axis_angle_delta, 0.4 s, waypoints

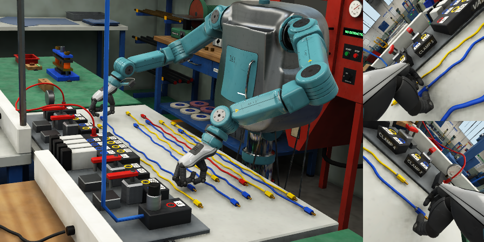R 473 -440 14, -5 0 -100, 100 -4 -5, 14, tips 18 27 107, 18 67 108, 6 43 74. L 467 306 5, -6 1 -100, -100 -4 5, 10, tips 17 -29 106, 18 -65 107, 6 -43 73. Base. Camera 1209 1591 633, -46 -84 -28, -89 46 6

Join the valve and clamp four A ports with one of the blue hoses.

right position: 0.0 0.2 -1.9; rotation: -0.22 -0.16 -0.96 0.4; thumb: 0.0 0.0 0.0; index: 0.0 0.0 0.0; middle: 0.0 0.0 0.0
left position: -0.8 0.0 -0.5; rotation: 0.03 -1.00 0.01 0.2; gripper: 1.0; thumb: 0.0 0.0 0.1; index: 0.0 -0.1 0.1; middle: 0.0 0.0 0.1
base: 0.0 0.0 0.0
